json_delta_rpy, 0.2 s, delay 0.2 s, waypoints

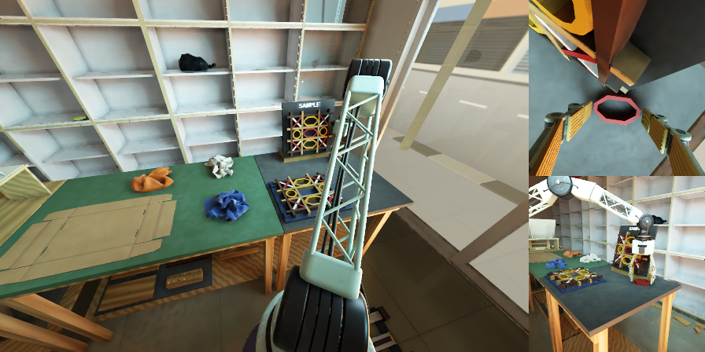R 358 -958 36, 0 0 -100, -9 -100 0, 109. Base. Camera 37 145 651, 52 -59 -61, -75 -66 0

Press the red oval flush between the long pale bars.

{"arm": {"position": {"x": -0.2, "y": 0.2, "z": -0.9}, "grip": 0.51}, "base": {"forward": 0.2, "left": 0.2, "turn_left": 0.0}}
